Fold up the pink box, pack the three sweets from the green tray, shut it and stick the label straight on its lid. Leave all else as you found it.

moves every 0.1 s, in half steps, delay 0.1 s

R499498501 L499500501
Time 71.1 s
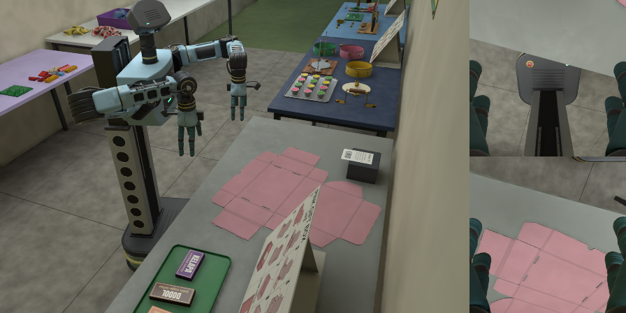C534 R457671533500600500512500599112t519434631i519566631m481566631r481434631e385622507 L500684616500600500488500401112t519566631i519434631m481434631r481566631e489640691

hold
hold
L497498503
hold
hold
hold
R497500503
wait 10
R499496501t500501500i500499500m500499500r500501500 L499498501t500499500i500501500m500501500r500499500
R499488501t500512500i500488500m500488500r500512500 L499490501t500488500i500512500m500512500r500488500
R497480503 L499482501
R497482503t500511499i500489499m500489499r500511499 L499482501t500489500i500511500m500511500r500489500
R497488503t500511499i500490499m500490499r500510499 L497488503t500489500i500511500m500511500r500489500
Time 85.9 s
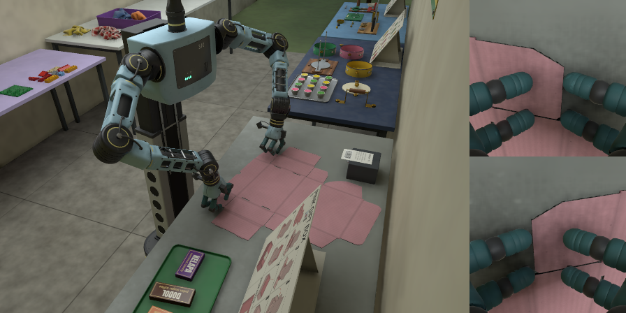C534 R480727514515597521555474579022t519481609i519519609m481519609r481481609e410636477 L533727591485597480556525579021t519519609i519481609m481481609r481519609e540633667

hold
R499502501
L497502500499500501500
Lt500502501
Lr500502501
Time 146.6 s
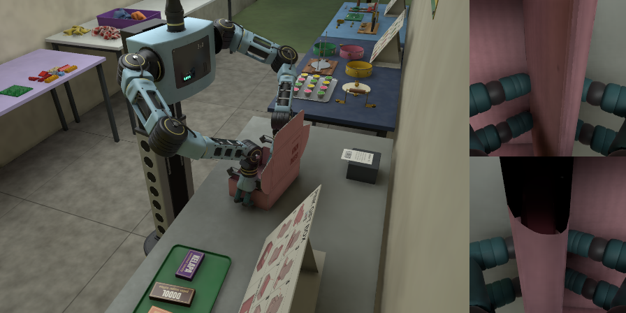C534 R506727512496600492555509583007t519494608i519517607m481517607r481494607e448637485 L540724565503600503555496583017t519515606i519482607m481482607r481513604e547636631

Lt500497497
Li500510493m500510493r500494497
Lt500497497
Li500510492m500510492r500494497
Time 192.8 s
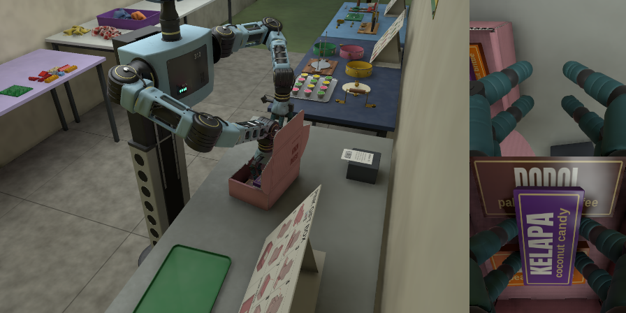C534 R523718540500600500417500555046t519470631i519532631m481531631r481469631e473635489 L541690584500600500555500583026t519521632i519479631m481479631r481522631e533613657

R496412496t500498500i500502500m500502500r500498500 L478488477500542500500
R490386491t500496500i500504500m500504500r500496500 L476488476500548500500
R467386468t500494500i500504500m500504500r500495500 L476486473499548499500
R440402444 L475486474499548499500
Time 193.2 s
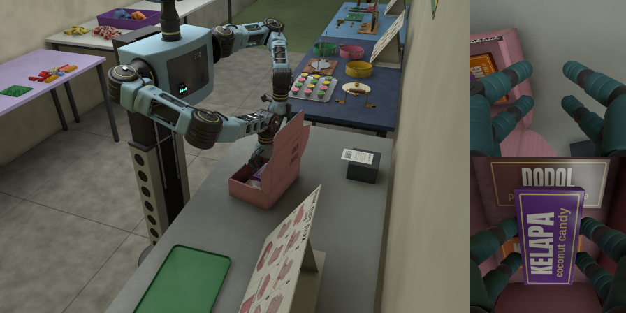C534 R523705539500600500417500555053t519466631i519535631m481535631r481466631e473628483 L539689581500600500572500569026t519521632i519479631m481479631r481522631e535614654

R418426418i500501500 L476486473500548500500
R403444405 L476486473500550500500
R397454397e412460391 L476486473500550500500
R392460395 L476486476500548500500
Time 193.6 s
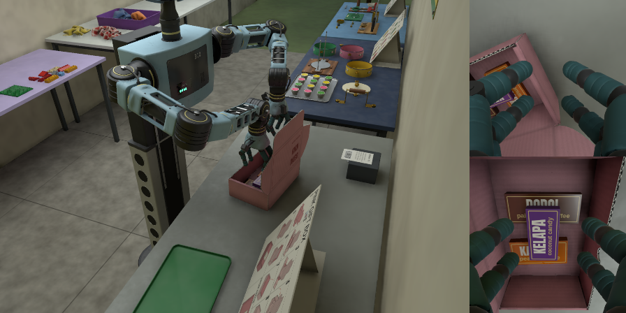C534 R511693527501600500417501555059t519463631i519537631m481537631r481463631e462621466 L535687577500600500588500548026t519521632i519479631m481479631r481522631e537615651

R391466394 L476488476500548500500
R391470394500502503500 L476488476500548500500
R389476393500504503500 L476492476500548500500e520500472
R389478393 L475494474500548500500
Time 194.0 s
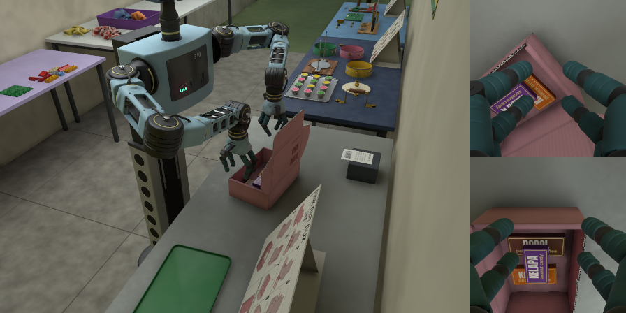C534 R494688510501600500417501556059t519463631i519537631m481537631r481463631e443616451 L532685573500600500597500523026t519521632i519479631m481479631r481522631e540616647

R389480393499504501500 L476496476499548499500
R395482398499504501500 L476496476500550500500
R424486426 L478496477500550500500
R454492459 L478498477500548500500
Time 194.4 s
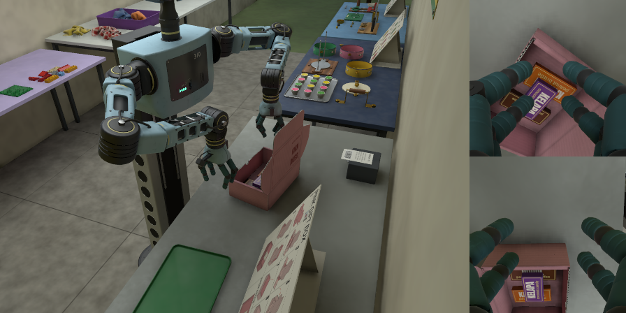C534 R478684494501600500418501558059t519463631i519537631m481537631r481463631e418613445 L528684569500600500600500496026t519521632i519479631m481479631r481522631e543616643

L479498476500548500500
L480500477500548500500
L480498477500548500500
L478498477499548499500
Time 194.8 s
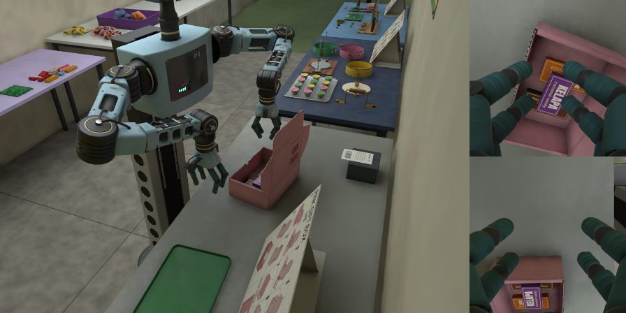C534 R474684491501600500419500558059t519463631i519537631m481537631r481463631e415612445 L525684565500600500595500470026t519521632i519479631m481479631r481522631e545617637

L475496477499548499500
L476498479499546501500
L484498485499534501500
hold
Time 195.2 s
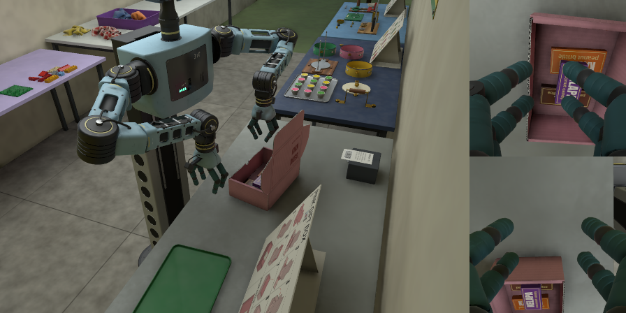C534 R474684491500600500419500558059t519463631i519537631m481537631r481463631e415612445 L522684562500600500585500447026t519521632i519479631m481479631r481522631e547618633

L496500499500508500500
L497500500
hold
hold
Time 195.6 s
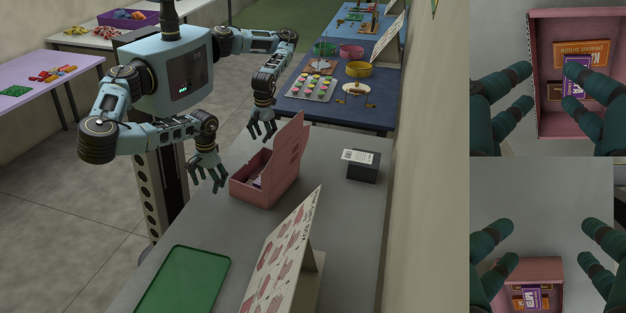C534 R474684491500600500419500558059t519463631i519537631m481537631r481463631e415612445 L521684561500600500581500442026t519521632i519479631m481479631r481522631e547618632

hold
hold
R499500499
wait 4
B497502500
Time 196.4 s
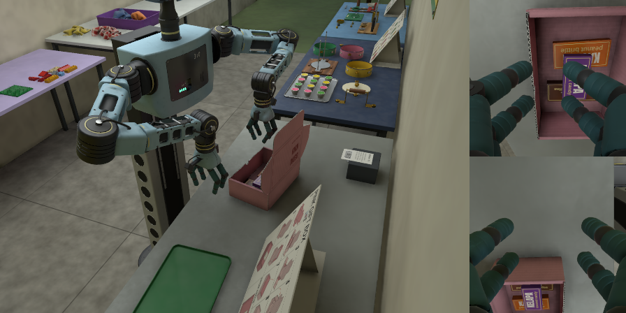C534 R474684490500600500419500558059t519463631i519537631m481537631r481463631e415612445 L521684561500600500581500442026t519521632i519479631m481479631r481522631e547618632

B488509502
B475517504
B463525505
B455531506
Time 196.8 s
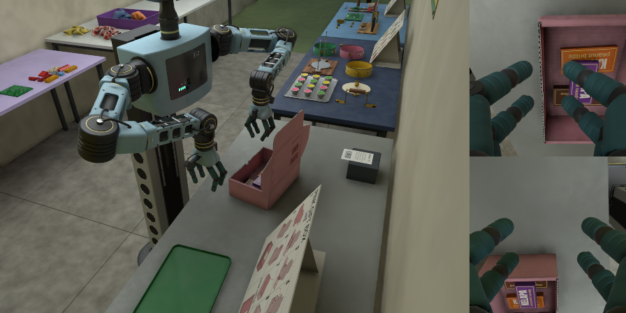C534 R471684500500600501418500557059t519463631i519537631m481537631r481463631e412612455 L518684571500600500582501443026t519521632i519479631m481479631r481522631e543618643

B452533507
B454532507
B461527506
B471520504
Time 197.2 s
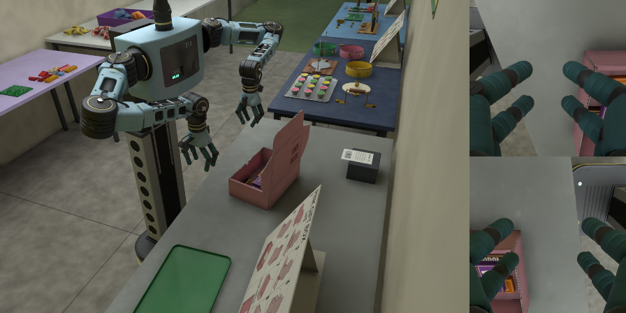C534 R464684524500600500417501556059t519463631i519537631m481537631r481463631e407612476 L509684596500600500583500444026t519521632i519479631m481479631r481522631e534618666

B484511502
hold
hold
hold
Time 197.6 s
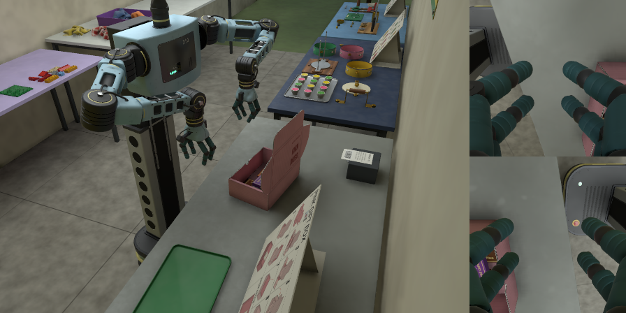C534 R463684528500600500417500555059t519463631i519537631m481537631r481463631e405612480 L508684600500600500583500444026t519521632i519479631m481479631r481522631e532618671

hold
hold
hold
hold
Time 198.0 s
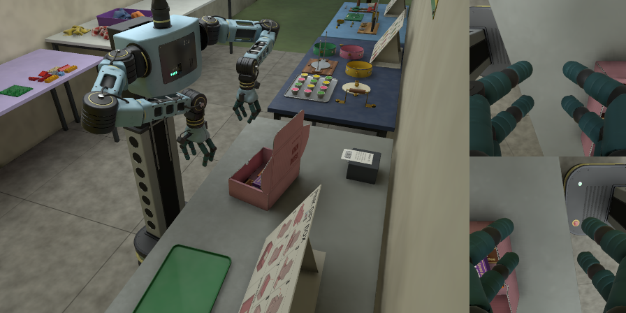C534 R463684528500600500417500555059t519463631i519537631m481537631r481463631e405612480 L508684600500600500583500444026t519521632i519479631m481479631r481522631e532618671

hold
hold
hold
hold
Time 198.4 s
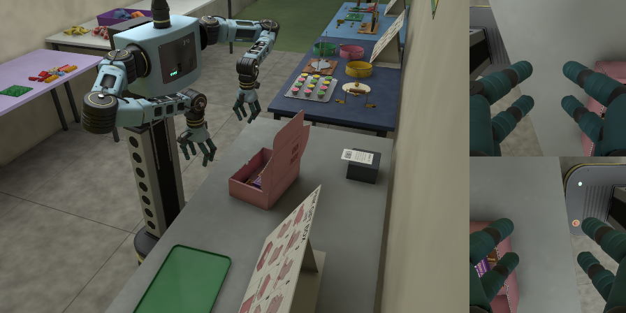C534 R463684527500600500417500555059t519463631i519537631m481537631r481463631e405612480 L508684599500600500583500444026t519521632i519479631m481479631r481522631e532618671

R529484480507500495500t500507500i500493500m500493500r500507500 L533486484493500505500
R558470456515500492500t500512500i500488500m500488500r500512500 L569472465486500509500
R586460434522500487500t500512500i500488500m500488500r500512500 L601460448480500514500
R595456427523500486500 L612454442475500516500
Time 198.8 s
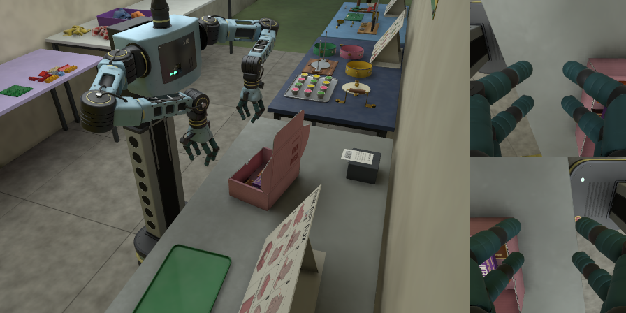C534 R470681522503600506417499555039t519473631i519528631m481528631r481472631e404611480 L516681595496600495583501444026t519521632i519479631m481479631r481522631e532617672

R597454425523500483500t500506499i500490498m500490498r500510498 L614452441475500516500
R598452427523502483500t500504500i500496500m500495500r500505500 L613452443475498516500
R598452427523502483500t500506499i500491498m500490498r500510498 L613452443475498516500
R598452427523502483500t500512496i500482494m500481493r500519493e538494502 L614454441475498516500e514494464
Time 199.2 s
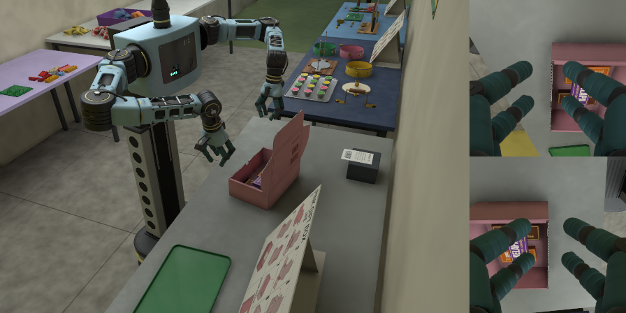C534 R486674511511598519417498556024t519480630i519520630m481520631r481481631e406611480 L534674585486598483583502444026t519521632i519479631m481479631r481522631e533615671

R598452427523500483500t500499501i500501501m500501501r500498501e547494505 L614454441474498514500e516494455
R597454425523500483500m500507502e553498507 L614454441475498513500
R598456427523500483500e570504512 L613456440475498513500
R598466432523502483500r500495501e576510517 L607464438477500514500
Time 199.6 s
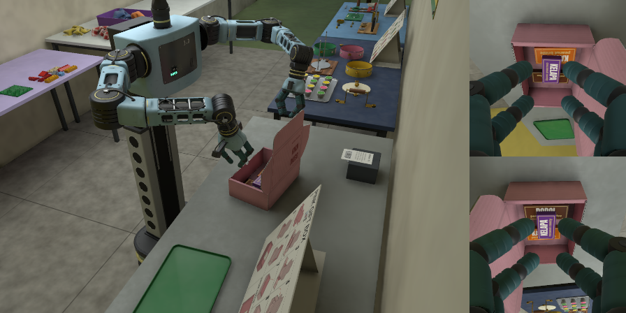C534 R502666499519593532417498555024t519479631i519519631m481519631r481481631e414610481 L552667575478593470583503445026t519521632i519479631m481479631r481522631e535615663

R594500455519502488500e583518524 L586500432479500511500
R584536478514502491500 L559536432
R556544497 L530546449493498502500
R531532504 L511532470
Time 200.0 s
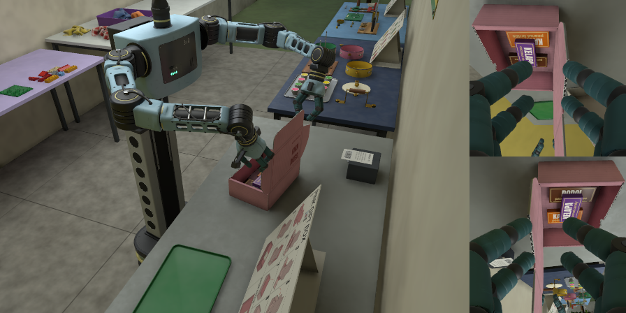C534 R516668493524588541417497555026t519479631i519521631m481521631r481479631e427613485 L563669565472588463583503444026t519521632i519479631m481479631r481522631e537617650

L501512490499498499500
L496502499
hold
hold
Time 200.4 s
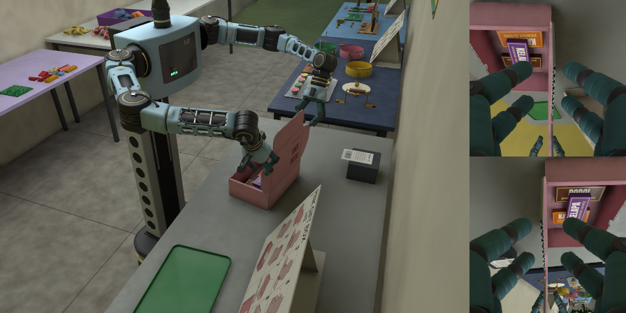C534 R517670494525588540417498556026t519479631i519521631m481521631r481479631e428614485 L563670563472588462583502445026t519521632i519479631m481479631r481522631e536618648

hold
R502510504t500506500i500495500m500496500r500505500 L497510495t500494500i500506500m500505500r500495500
R503518508499500499500 L492520490
R503526511t500506500i500495500m500495500r500505500 L491528486499502499500t500494500i500506500m500505500r500495500
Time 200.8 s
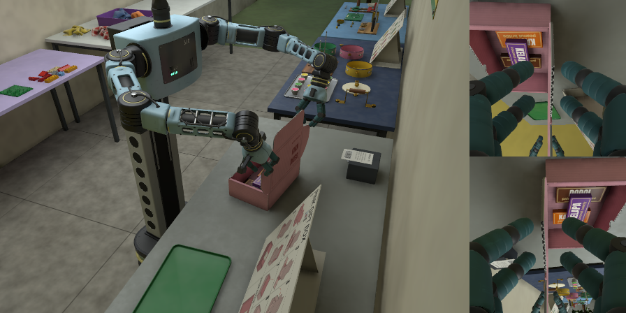C534 R518671494525588540417498556019t519483631i519518631m481518631r481482631e428615485 L563671562472588462583502445017t519516632i519483631m481482631r481518631e536619648

R505530512t500506500i500495500m500495500r500505500 L491530484t500494500i500506500m500505500r500495500
R508532512499500499500t500506500i500495500m500496500r500505500 L490532481t500494500i500506500m500505500r500495500
R508530512t500506500i500495500m500495500r500505500 L492530482t500494500i500506500m500505500r500495500
R505522510t500506500i500495500m500495500r500505500 L492522488t500494500i500506500m500505500r500495500
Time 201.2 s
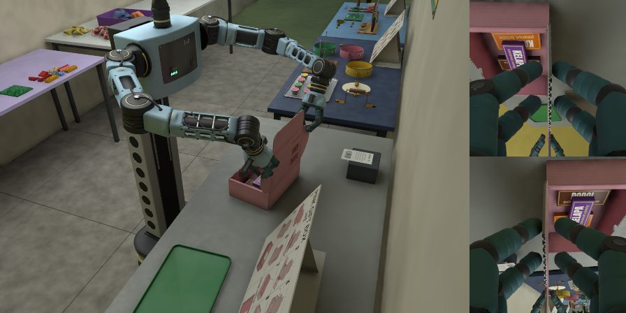C534 R519677495525588540417498556006t519490631i519512631m481513631r481488631e430617486 L562677559472588462583502444004t519509632i519489631m481487631r481513631e536621645

R500510506499504499500t500506500i500495500m500495500r500505500 L494512495500498497500t500495500i500506500m500505500r500495500
R493504507499518499500i500495500m500495500r500505500 L492502500500484497500t500499500i500501500m500505500r500495500
R488500511500532500500t500501499i500499500m500495500r500505500 L488500505500468500500t500499499m500501500r500495500
R485500514500544500500t500506497i500492496m500494497r500506497e459488482 L483500507500456500500t500493497i500509496m500506497r500494497
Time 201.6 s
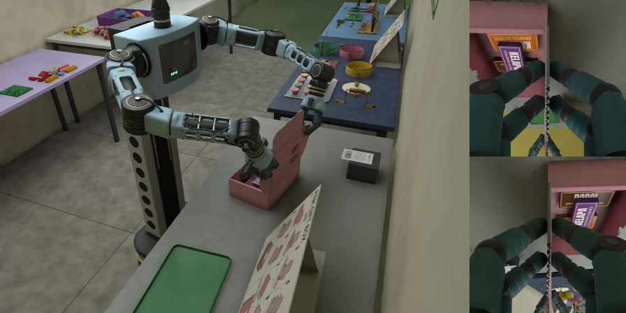C534 R519678496528589537421499561000t519493632i519509632m481509631r481492632e428618485 L562678559476589460586501449001t519508632i519491632m481491632r481508631e536622647

R487500515500550500500t500515492i500480489m500483490r500517490 L481500507500450500500t500484492i500521489m500518490r500483490
R488500516500552500500t500522488i500471482m500472482r500527482 L479500508500448500500t500478488i500531481m500530482r500474483e499492543
R487498518500554500500t500523486i500470480m500470480r500528481 L479500505500448500500t500476486i500533478m500532479r500473482
R488498519500554500500r500527482 L478498504500448500500t500477486i500532479m500531480
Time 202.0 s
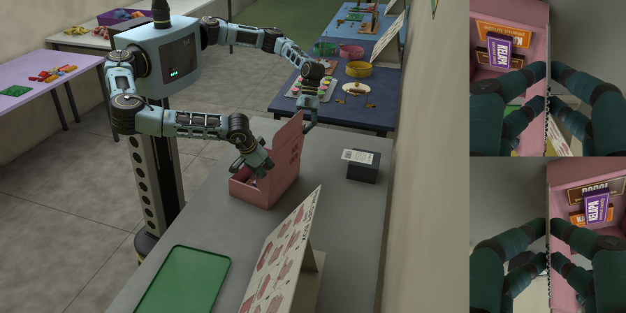C534 R517678498537589527441500581000t519495631i519507631m481508630r481495630e421615483 L559678560488589456597500475000t519506631i519493631m481492631r481505630e536621654

R488498519500554500500t500522487 L478498504499448501500m500530480
R490498520503552500500 L477498501499446501500
R491498519503552500500 L479498500499446501500
R493498520501552499500 L479498497500446500500
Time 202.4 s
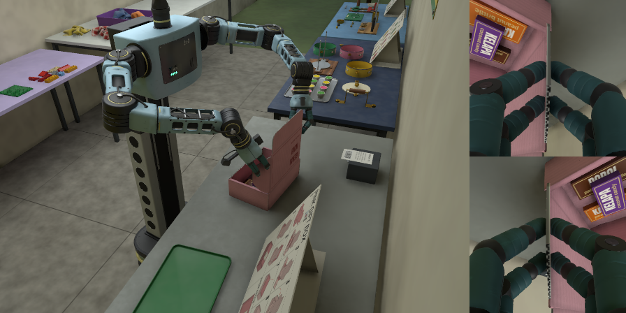C534 R516678500543589516466500594000t519495631i519507630m481508630r481495630e418613482 L557678560501589454600501504000t519506631i519493631m481492631r481505630e535619659

R495498520500554500500 L479498497500448500500
R497498521500554500500 L478498494500448500500
R500498521500554500500 L478498494500448500500
R500498521500552500500e524494506 L480498493500446500500
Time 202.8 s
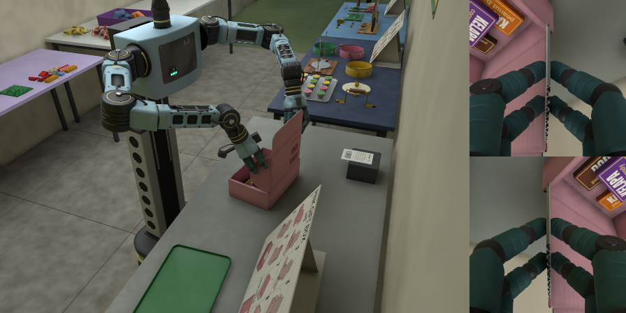C534 R515678503545589503495500600000t519495631i519507631m481508630r481495630e418612482 L554678560514589457595500532000t519506631i519493631m481493630r481505630e535619659

R503498521500552500500 L480500490500446500500e504500474
R503498521500552500500 L481500488500446500500e505500467
R503498521499554499500 L481500488500448500500
R504498522500554497500 L482500487499448499500
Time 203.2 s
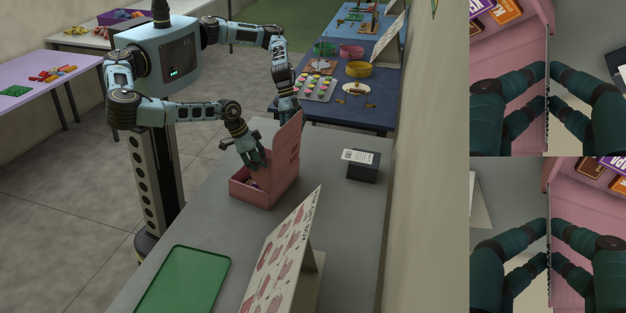C534 R516678506544589489524500597000t519495631i519507631m481507630r481495630e422612483 L552678559526589463581500558000t519506631i519493631m481493630r481506630e536619655

R503500521498552496500 L481500488498448496500
R501500523497552495500 L478502488495448493500
R500502524495550490500 L477504490494448492500
R499504526494552489500 L475504491492450490500
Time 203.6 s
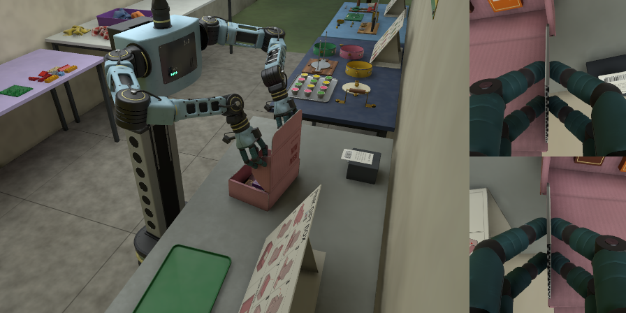C534 R516678508541588476550500587000t519495631i519507631m481507630r481495630e428613485 L549678557538588470562500579000t519506631i519493631m481493630r481506630e536621649

R496506526492548485500 L473506494489452488500
R484512526486536477500 L468514503485466478500
R472518528480520469500 L463520515477480469500
R462526530474508460500e496528502 L457528521474492460500
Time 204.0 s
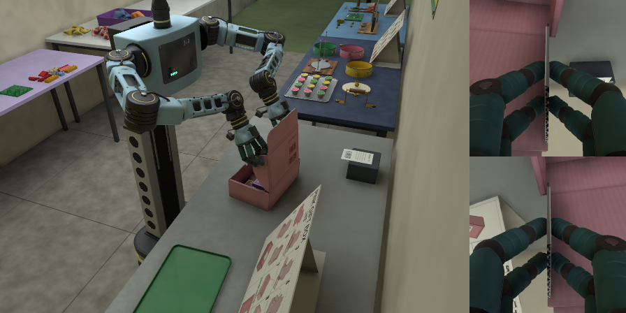C534 R514680512544581461568499574000t519495631i519507631m481507630r481495630e432616487 L545680558552581473544502590000t519506631i519493631m481493630r481506630e535625646

R461532529472502456500 L456534525471498458500
R461536529471500455500 L459538525471500458500
R462540528472500456500 L462542525471500458500e482548508
R466542526471500455500 L464546522472500456500e480552498
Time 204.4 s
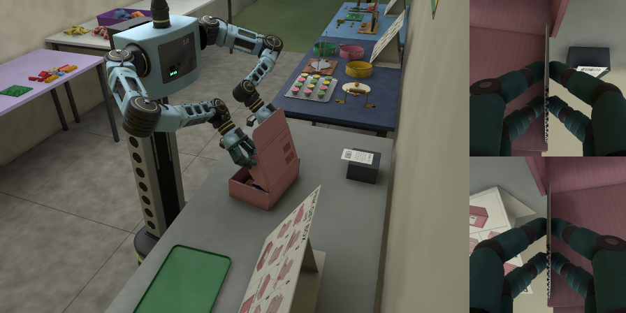C534 R508684516560562450568494573000t519495631i519507631m481507630r481495630e431623488 L539684562569562462543506590000t519506631i519493631m481493630r481506630e533631649

R467544524471500455500 L467548522471500455500e477554490
R471546520469498456500 L471552520473502455500
R474548520469496459500 L473552518475504456500
R477548517468496461500e508572539 L477554517476504457500
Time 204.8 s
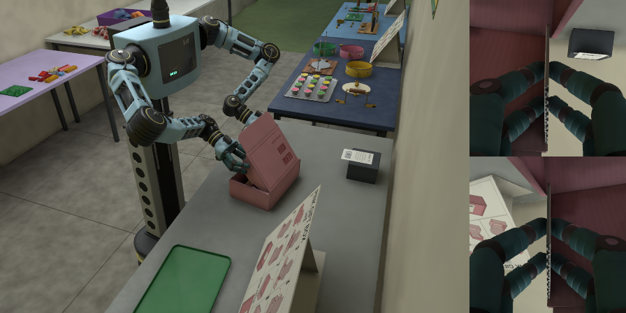C534 R504691519572538442565490575000t519495631i519507631m481507630r481494630e433633492 L535691564581537454546510588000t519506631i519493631m481493630r481506630e529640648

R478546515470496465500e498576541 L480550517478504459500
R484532512477496474500 L485538511484504470500
R489518509 L490524508
R495506506493498493500
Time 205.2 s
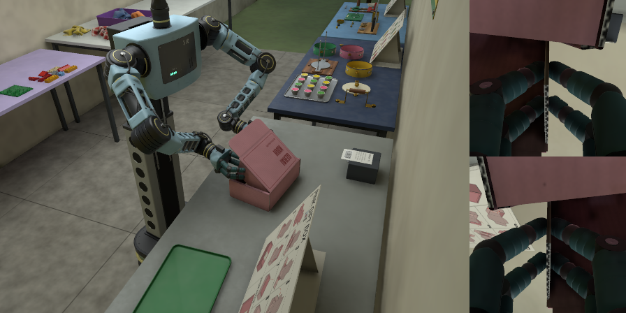C534 R501697520578518440562490578000t519495631i519507631m481507630r481494630e433642497 L532696566585517450549510586000t519506631i519493631m481493630r481506630e525646645

hold
hold
hold
R499498501t500511494i500484492m500484492r500515492 L499502501504502498500t500488495i500518491m500516492r500485493
R497498503497498503500t500499500i500499500m500501500r500501500e490504496 L497502503t500499500i500500499m500501500r500501500
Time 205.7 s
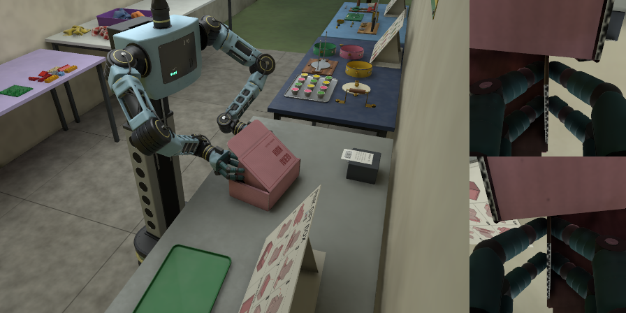C534 R501697521578516440562490578000t519495631i519507631m481507630r481494630e432643498 L532697566585516449550510586000t519506631i519493631m481493630r481506630e525647645

Rt500498500i500502500m500502500r500498500 Lt500502500i500498500m500498500r500502500
R493496505t500497500i500504500m500504500r500497500 L493500505t500504500i500496500m500496500r500504500
R467490522497498503500t500490499i500510499m500511500r500491499e469518496 L469494520504502498500t500510499i500490500m500490500r500510500
R438484539495496506500t500482499i500516500m500516501r500482499e445530496 L443486540507504498500t500519499i500479500m500478500r500523500e489512530
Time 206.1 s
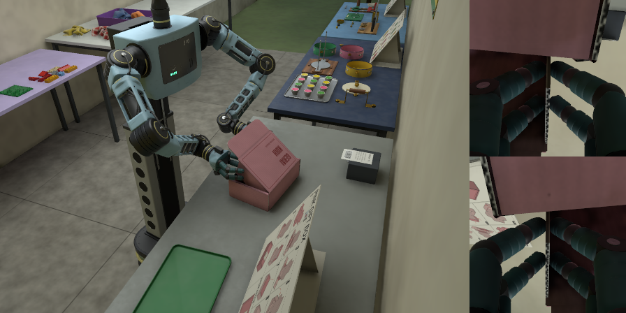C534 R501697521579516440561491579004t519490631i519511631m481510630r481490631e430644497 L532697567584516449551509586005t518511632i519490632m481490631r481510631e525647646

R421480540492490512500t500481499i500513500m500513501r500485500e426526487 L434480559514510499500t500534496i500472499m500471500r500529500e490508556
R422478527485484516500t500491500r500490500e421510477 L446478567520514499500t500524499i500478499m500478500e493498580
R442482502480476522500t500499500m500503500r500497500e423484463 L481482563527520500500t500511500e508470587
R463488478477470525500t500503500r500500501 L514490556533526500500r500505500
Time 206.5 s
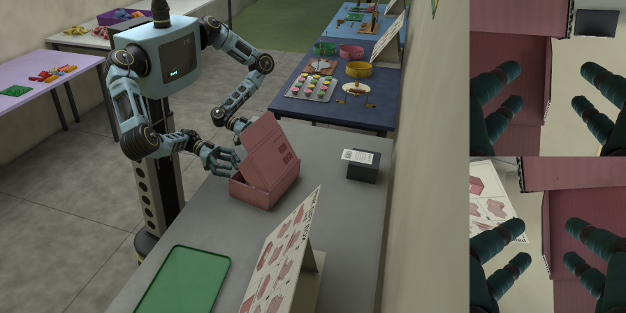C534 R490694527581520445557499582036t519472631i519524631m481524631r481474631e419647494 L522694575581521446555502583062t518541630i519463631m481463631r481537631e524647656

R481492461475466528500r500501500 L538494548537530501500
R486494455475466531500r500501500e427434453 L546496547538532502500e514416598
R488492454475466531500e418436459 L548494546537532504500e499416603
R485492454475464531500e408438468 L546492544537532504500
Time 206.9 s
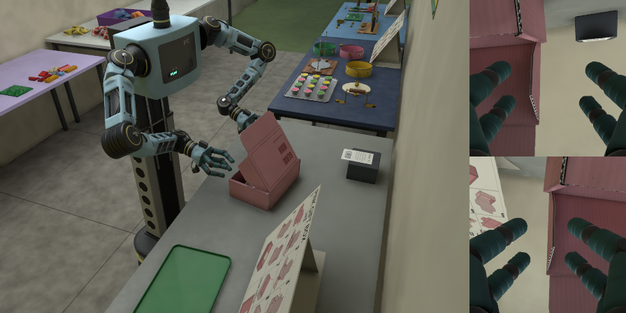C534 R486693522586527456540518590034t519475631i519525631m481525631r481475631e408637487 L528694583572533439568487572064t518541631i519460631m481460631r481540631e527634671

R485492454476464530500e414434474 L546492536537532504500
R486492453476464530500e414436482 L548494521540532504500
R490490454476464530500e416440489 L551496503540532504500
R493484456475464531500 L550496483540532504500
